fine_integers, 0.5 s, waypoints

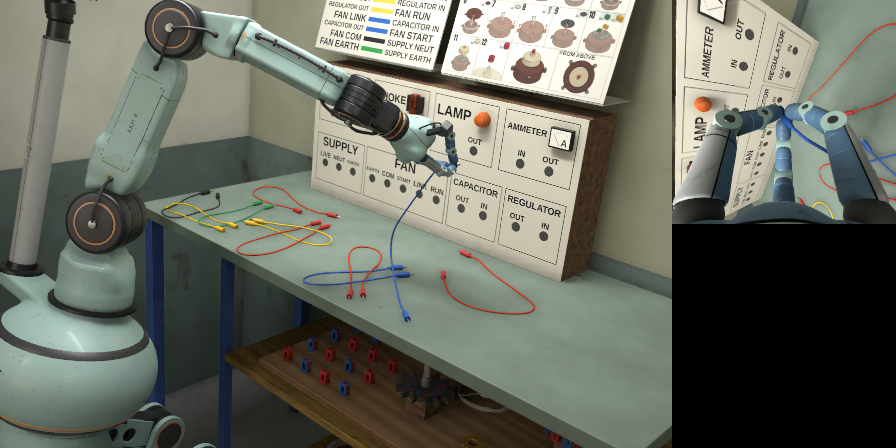R 494 -385 251, 82 -22 -52, -49 20 -85, 7, tips 0 -12 145, 10 4 145, -11 6 146. Base. Camera -693 -1259 630, 67 66 -34, 72 -69 7
49386,-38452,25121,-13445,18716,-10002,719,0,-1163,14467,983,433,14550,-1106,563,14580,0,0,0

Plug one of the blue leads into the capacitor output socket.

58335,-31298,13370,-14582,17345,-9003,254,0,-1153,14476,-810,314,13649,886,166,13413,-34,-12,-1
